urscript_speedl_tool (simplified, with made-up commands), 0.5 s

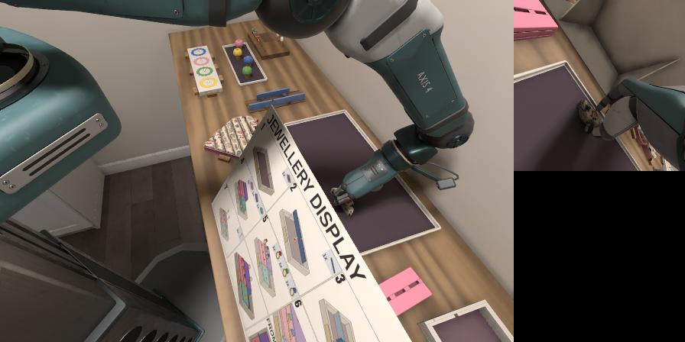R 197 503 294, -9 98 20, -92 0 -40, 18, tips 15 23 125, 15 70 126, 7 43 74. Base. Camera 1396, -2 80 60, 100 2 0

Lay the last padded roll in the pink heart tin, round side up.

speedl(in_tool([0.002, -0.001, 0.005, 0.00, 0.00, 0.00]), a=5)
rq_move(221)
set_thumb([0.000, 0.014, 0.000])
set_index([0.000, -0.012, 0.000])
set_middle([0.000, 0.000, 0.000])
set_base([0.000, 0.000, 0.000])
